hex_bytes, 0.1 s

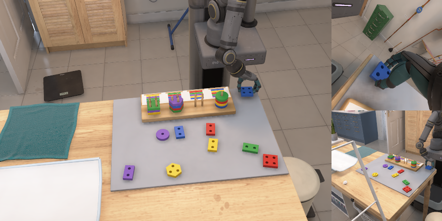R 293 1025 1139, -1 100 0, 100 1 -2, 45, tips 13 8 105, 18 66 105, 3 66 105. Base. Camera 1813, -4 70 71, 100 5 0

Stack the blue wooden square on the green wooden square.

7D17887447F57F78CB9EF800800800800800800800800800800800800
